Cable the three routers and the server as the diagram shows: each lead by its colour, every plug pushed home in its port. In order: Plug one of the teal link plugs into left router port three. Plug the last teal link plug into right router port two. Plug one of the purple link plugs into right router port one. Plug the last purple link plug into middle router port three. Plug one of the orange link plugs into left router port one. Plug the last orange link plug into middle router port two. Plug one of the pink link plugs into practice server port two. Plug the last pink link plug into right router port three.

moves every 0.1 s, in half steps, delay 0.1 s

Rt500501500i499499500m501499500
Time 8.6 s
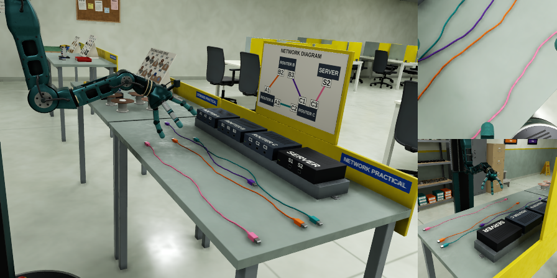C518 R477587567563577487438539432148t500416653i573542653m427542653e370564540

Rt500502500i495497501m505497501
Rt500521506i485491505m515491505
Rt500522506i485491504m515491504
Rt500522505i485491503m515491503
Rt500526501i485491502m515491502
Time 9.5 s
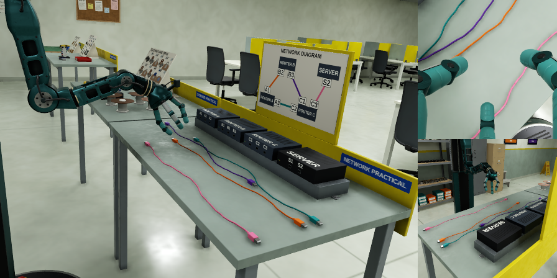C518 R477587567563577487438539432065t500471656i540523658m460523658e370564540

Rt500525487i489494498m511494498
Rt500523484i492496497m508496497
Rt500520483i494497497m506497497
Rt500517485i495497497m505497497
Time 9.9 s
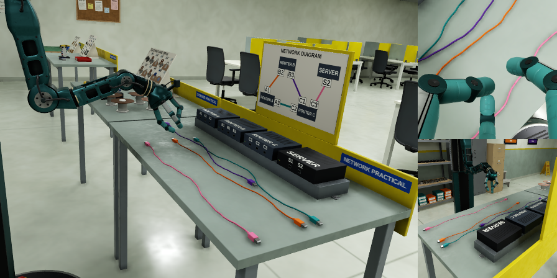C518 R477587567563577487438539432028t500503638i527516655m473516655e370564540

R497500499499496503500t500514487
R495502497498488507500t500513483
R489506493496480512500t500512486
R484508490494472515500t500507490
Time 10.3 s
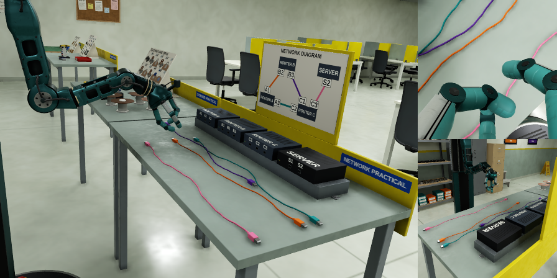C518 R477587567561578489441536428035t500523618i524514652m476514652e370564539

R477512487493468517500t500503493
R470514485491466518500
R467516484487466517500t500501496
R465518484485466518500t500500496
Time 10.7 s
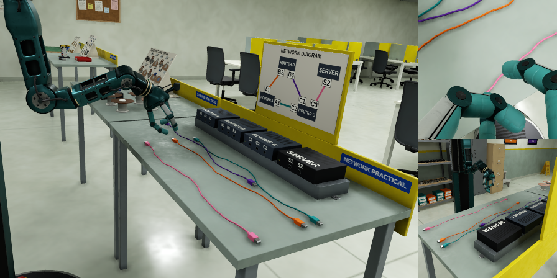C518 R471590564553585497455525414038t500528609i524514652m476514652e370564538

R465520484484468516500t500500496
R465520482484468516500t500500496
R465520482484468514500t500500497
R465520482483466512500
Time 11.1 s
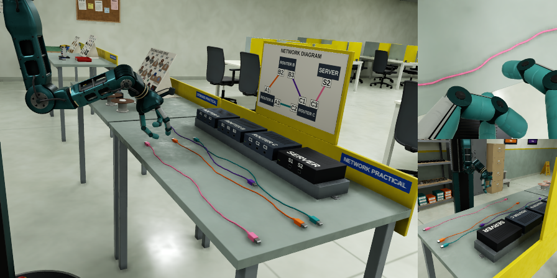C518 R463594561544590499475511404038t500528604i524514652m476514652e371564537

R463522483482466510500
R463522483480466509500t500501501
R465522482479466507500t500501502
R466522482481466506500t500501502
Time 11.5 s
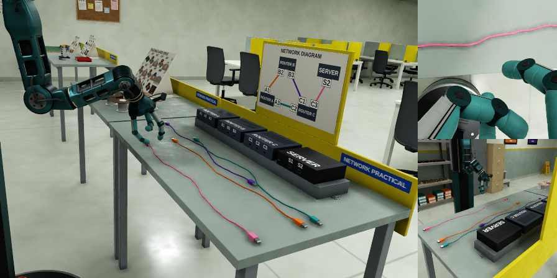C518 R456599557540592497499497400039t500529603i524514652m476514652e370564536

R466522482481466506500t500501502
R466522482482466504500t500500502
R469522483482466502500
R469520483481466500500
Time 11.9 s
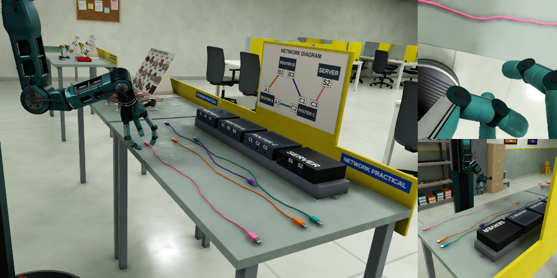C518 R449603553538592494524484404039t500530606i524514652m476514652e368565536

R469520483483466499500
R468520481482464497500
R470520480484464497500
R473518482484464497500
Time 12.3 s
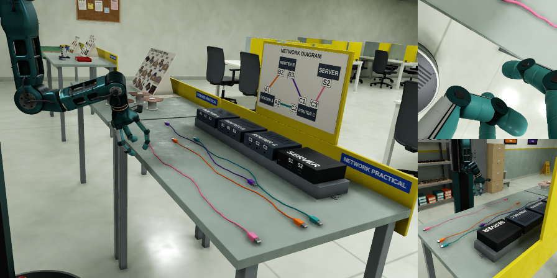C518 R443608549542591493547472416039t500529607i524514652m476514652e363565536

R473518482486464496500
R473516482485464494500
R475516481487464494500
R475516481487464494500
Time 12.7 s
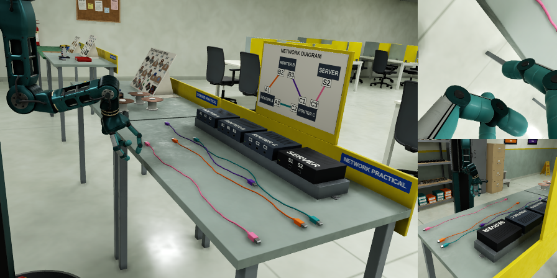C518 R437611545546588495565462434039t500529607i524514652m476514652e358565536

R476514478489464493500
R476512478489462493500
R479512480489462493500
R479512480491462492500
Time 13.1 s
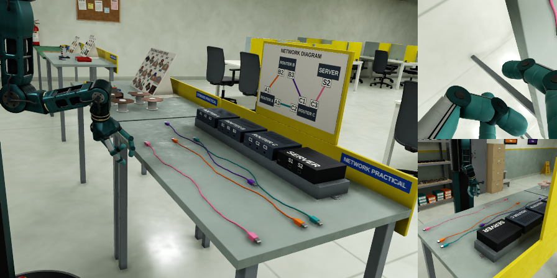C518 R432614541551586502578454456039t500529607i524514652m476514652e352565536

R479510480493462492500
R478508478493462492500
R480506479493462492500
R480504479494462494500
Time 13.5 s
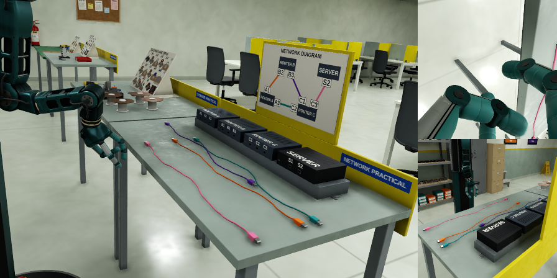C518 R428616537555583512583448481039t500529607i524514652m476514652e347564537

R480502479494462494500
R480500477494462494500
R480500477496460493500
R480500479496460493500
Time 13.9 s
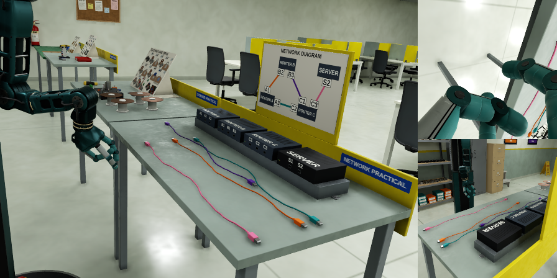C518 R424616533553581524582444506039t500529607i524514652m476514652e345564540

R482498478496462493500
R482496478496462493500
R482494478496462495500
R482492478496460495500
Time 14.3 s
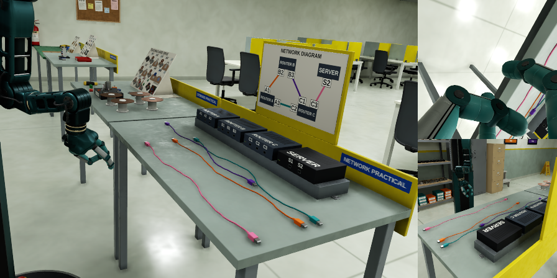C518 R420615529549579537574440530039t500529607i524514652m476514652e346564542

R482490478498460494500
R482490478498460494500
R481490481498462494500
R481488481496462495500
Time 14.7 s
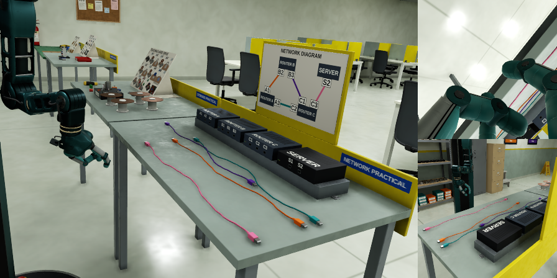C518 R416613525540578549560438550039t500529607i524514652m476514652e349564543

R483488480496460495500
R485488480499460496500
R485488482499460496500
R486486484499462496500
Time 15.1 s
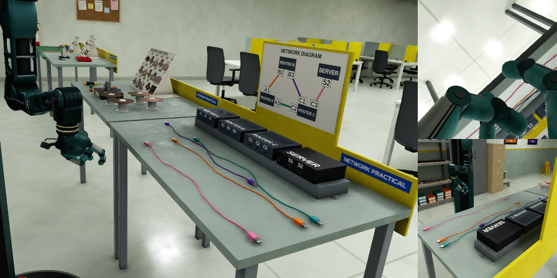C518 R412611521528577557542437565039t500529607i524514652m476514652e352565541

R486488484499462496500
R487488485501462496500
R489490487500464494500
R491492491501468496500
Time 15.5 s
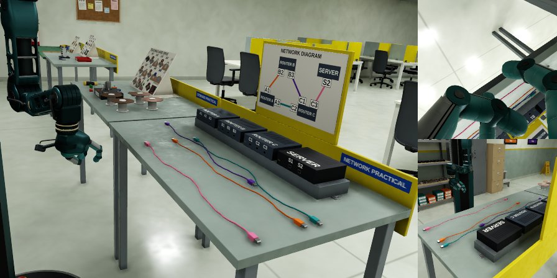C518 R409608518514577563521436574039t500529607i524514652m476514652e356565539

R496494495499472496500
R499496498499480498500
R500498500499488498500
hold
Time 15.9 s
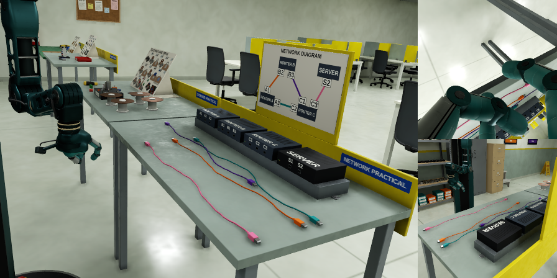C518 R408607517505577564506436576039t500529607i524514652m476514652e358565537

hold
R500500500
B506500501
B515500504
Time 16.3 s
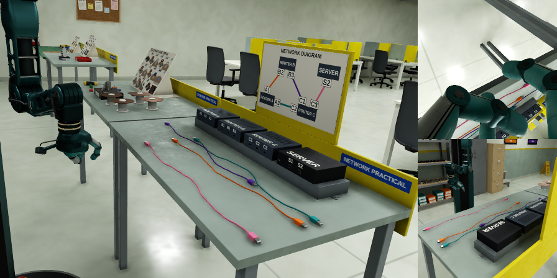C518 R408607517504577564505436577039t500529607i524514652m476514652e358565537

B525500507
B534500510
B544500512
B552501514
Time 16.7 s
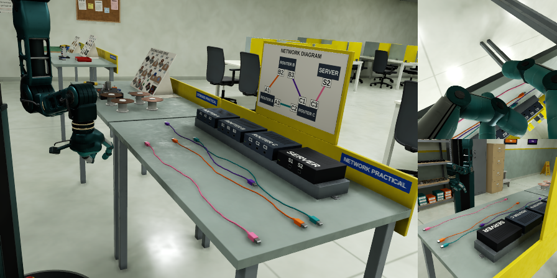C518 R419607519503577564503436577039t500529607i524514652m476514652e367565538

B559501516
B564501516
B569501516
B571501518
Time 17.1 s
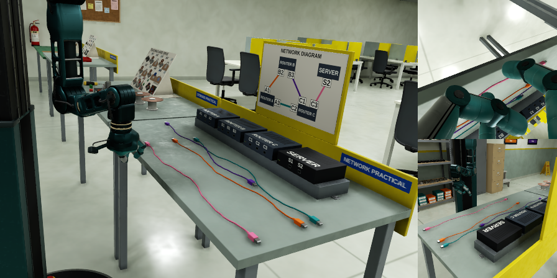C518 R444607526500577564500436577039t500529607i524514652m476514652e390565542

B573501519
B573501519
B571501519
B567501518
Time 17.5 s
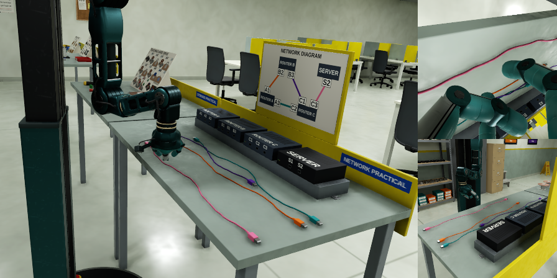C518 R474607536497577564496436577039t500529607i524514652m476514652e419565549

B563501517
B558501515
B551501513
B542501510
